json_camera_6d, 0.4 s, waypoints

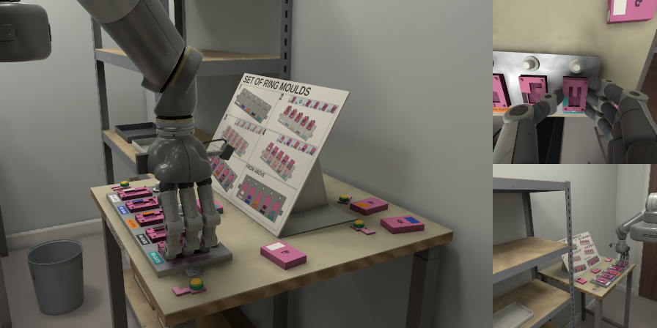R -110 124 767, 1 97 25, 46 21 -86, 40, tips 0 -32 176, 30 31 178, 0 31 178, -30 30 178. Base. Camera 376, 0 -96 -28
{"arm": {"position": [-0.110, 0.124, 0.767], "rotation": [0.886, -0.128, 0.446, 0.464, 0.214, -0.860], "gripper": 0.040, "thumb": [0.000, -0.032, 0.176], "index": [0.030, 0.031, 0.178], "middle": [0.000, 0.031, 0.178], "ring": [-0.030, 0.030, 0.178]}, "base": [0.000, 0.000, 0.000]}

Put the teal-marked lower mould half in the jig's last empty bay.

{"arm": {"position": [-0.109, 0.126, 0.768], "rotation": [0.886, -0.129, 0.446, 0.464, 0.214, -0.860], "gripper": 0.025, "thumb": [0.000, -0.025, 0.174], "index": [0.030, 0.026, 0.177], "middle": [0.000, 0.027, 0.177], "ring": [-0.030, 0.026, 0.177]}, "base": [0.000, 0.000, 0.000]}
